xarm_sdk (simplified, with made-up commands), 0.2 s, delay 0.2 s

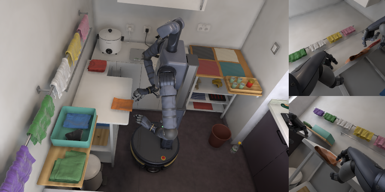R 267 -29 7, 66 40 -64, 54 33 77, 27, tips 15 17 124, 15 76 125, 6 43 74, -10 40 66, -22 39 59. L 239 175 -1, 83 -36 -43, -40 17 -90, 31, tips 15 -15 124, 15 -78 125, 7 -44 74, -10 -40 66, -21 -39 60. Base. Camera 253 1202 1370, -4 -69 -73, -99 -5 9
right.set_servo_cartesian([267.3, -28.5, 6.8, 129.8, 0.3, 121.2])
right.set_gripper_position(241)
right.move_thumb(14.9, 17.5, 124.3)
right.move_index(15.3, 75.9, 125.0)
right.move_middle(6.3, 43.4, 74.5)
right.move_ring(-9.9, 40.3, 66.5)
right.move_little(-21.6, 39.3, 59.3)
left.set_servo_cartesian([239.4, 175.1, -0.8, -115.6, 0.1, -113.5])
left.set_gripper_position(273)
left.move_thumb(15.0, -15.1, 124.0)
left.move_index(15.1, -78.2, 125.2)
left.move_middle(6.5, -43.7, 73.9)
left.move_ring(-9.7, -40.3, 65.7)
left.move_little(-20.8, -38.7, 59.6)
base.move(0.0, 0.0, 0.0)

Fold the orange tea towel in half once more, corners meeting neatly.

right.set_servo_cartesian([280.1, -16.1, -2.2, 118.3, 0.4, 121.2])
right.set_gripper_position(240)
right.move_thumb(15.1, 17.6, 125.1)
right.move_index(15.3, 75.8, 124.7)
right.move_middle(6.3, 43.5, 74.7)
right.move_ring(-9.9, 39.7, 66.1)
right.move_little(-21.5, 39.3, 59.3)
left.set_servo_cartesian([239.7, 175.4, -1.0, -115.5, 0.1, -113.5])
left.set_gripper_position(275)
left.move_thumb(15.1, -14.9, 124.0)
left.move_index(15.1, -77.5, 125.2)
left.move_middle(6.5, -43.7, 73.3)
left.move_ring(-9.7, -40.3, 65.2)
left.move_little(-20.6, -38.6, 59.7)
base.move(0.1, 0.0, 0.0)
